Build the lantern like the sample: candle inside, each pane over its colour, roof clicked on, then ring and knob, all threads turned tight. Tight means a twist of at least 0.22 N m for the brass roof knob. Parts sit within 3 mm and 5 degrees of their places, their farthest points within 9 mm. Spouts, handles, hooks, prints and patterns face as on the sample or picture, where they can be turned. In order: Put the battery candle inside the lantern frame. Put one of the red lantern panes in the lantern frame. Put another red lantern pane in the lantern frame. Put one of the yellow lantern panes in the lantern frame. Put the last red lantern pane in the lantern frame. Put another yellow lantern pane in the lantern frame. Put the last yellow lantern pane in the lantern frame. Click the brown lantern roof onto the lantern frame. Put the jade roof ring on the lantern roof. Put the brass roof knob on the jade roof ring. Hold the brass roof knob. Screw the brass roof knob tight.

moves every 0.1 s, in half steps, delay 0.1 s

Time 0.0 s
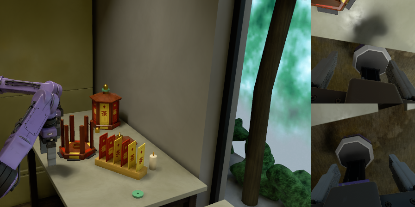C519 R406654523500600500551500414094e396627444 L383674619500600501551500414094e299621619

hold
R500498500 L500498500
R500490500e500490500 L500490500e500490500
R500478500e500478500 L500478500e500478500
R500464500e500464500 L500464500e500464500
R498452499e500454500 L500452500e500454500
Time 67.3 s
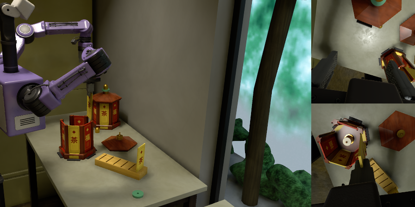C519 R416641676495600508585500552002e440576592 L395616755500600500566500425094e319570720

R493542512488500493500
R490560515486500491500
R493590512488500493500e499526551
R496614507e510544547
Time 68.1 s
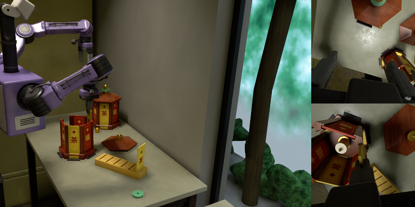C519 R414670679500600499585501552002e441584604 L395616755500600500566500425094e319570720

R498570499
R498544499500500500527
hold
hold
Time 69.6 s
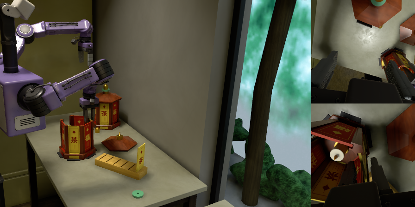C519 R415678679500600500586500552029e442590607 L395616755500600500566500425094e319570720

R581450427500538500500e525472401
R601472410500542500500e529488389
R610492402500544500500e526498384
R614504400500544500500e522508383
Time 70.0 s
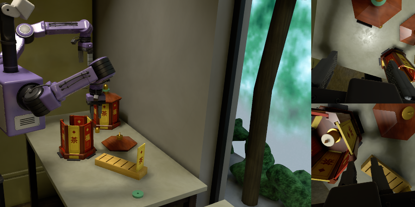C519 R427670668500600500594500534029e445585594 L395616755500600500566500425094e319570720

R613506398497546500500e516514386
R613508398497546500500
R614508397497546500500
R615510398498544499500e500526399
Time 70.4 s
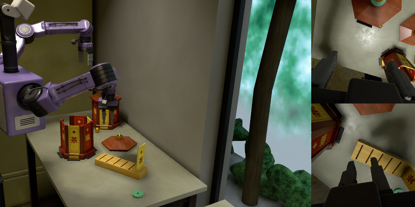C519 R443671654500600500599500512029e448586575 L395616755500600500566500425094e319570720

R615510398498544499500e497530404
R615512398498544499500e495536412
R615512398498544499500e491534420
R615512398498546499500e491536430
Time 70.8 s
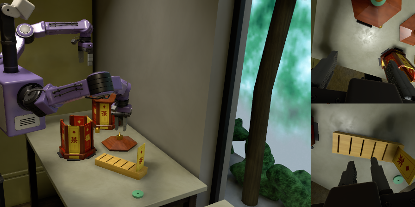C519 R464672636500600500599501485029e448591559 L395616755500600500566500425094e319570720

R614510397498546499500
R610512402498544499500
R589520421498536499500
R562526444498528499500
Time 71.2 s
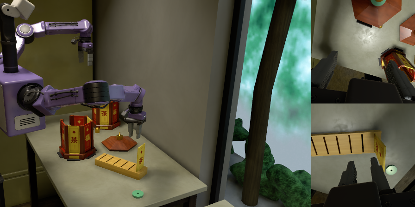C519 R482674620500600501592500461029e446596548 L395616755500600500566500425094e319570720

R533524470
hold
hold
R501500498500502500500
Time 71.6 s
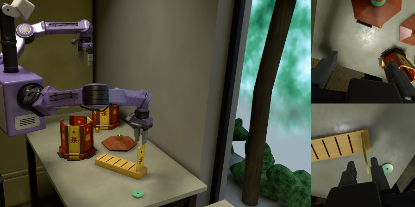C519 R488677615500600500588500452029e446599546 L395616755500600500566500425094e319570720

hold
hold
hold
R500516500
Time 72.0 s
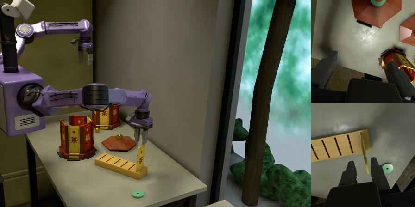C519 R488677615500600500587500452029e446599546 L395616755500600500566500425094e319570720

R500532500
R500548500500498500500
R502552501e510516510
R500544500e508514509
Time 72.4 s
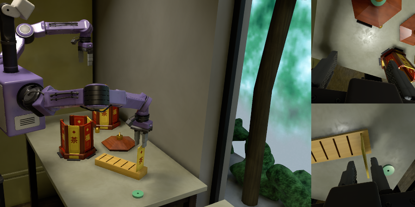C519 R488682615500600500588500452029e447599547 L395616755500600500566500425094e319570720

R500530500e506514505
hold
hold
hold
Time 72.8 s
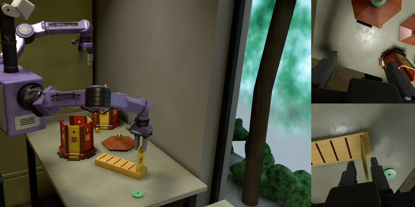C519 R488687615500600500588500452029e448601548 L395616755500600500566500425094e319570720

R500500500500500500471
hold
hold
R500500500
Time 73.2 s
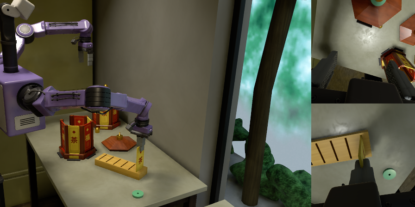C519 R488687615500600500588500452002e448602548 L395616755500600500566500425094e319570720

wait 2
R500482500
R500458500
R499420502
R491394505
R462390521
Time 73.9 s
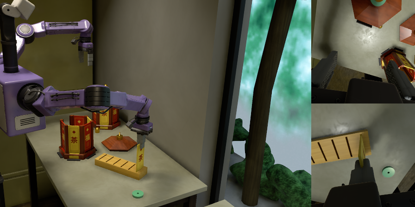C519 R488684615500600500588500452002e447600547 L395616755500600500566500425094e319570720

R431404539500500500500e485468493
R406420554501500498500
R394430563
R388434566503500500500
